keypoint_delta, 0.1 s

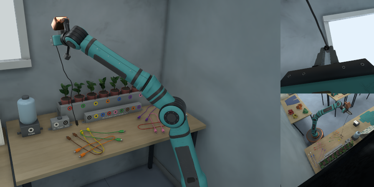R -422 286 1276, -68 24 69, -71 1 -70, 16. Camera 910, 2 40 92, 100 -5 0

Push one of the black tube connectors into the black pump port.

R447507455463496466490496484
